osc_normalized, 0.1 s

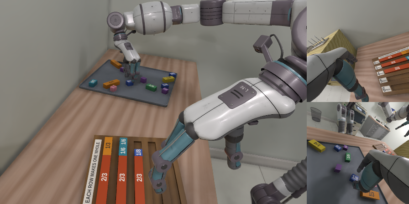R 697 -540 51, 0 0 -100, -47 88 0, 20, tips 21 30 153, 22 86 155, 9 54 93. L 650 233 262, 0 0 -100, -98 -18 0, 119, tips 22 14 152, 30 -130 154, 6 -130 154. Base. Camera 799 489 543, -19 -84 -51, -98 15 13

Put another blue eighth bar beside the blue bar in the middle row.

[0.003, 0.000, -0.029, -0.004, -0.005, -0.006, 0.67, 0.000, 0.000, 0.000, 0.001, -0.013, -0.003, 0.000, 0.000, 0.000, 0.000, 0.000, 0.000, 0.000, 0.000, 0.000, -1.00, 0.000, 0.000, 0.000, 0.000, 0.000, 0.000, 0.000, 0.000, 0.000, 0.000, 0.000, 0.000]
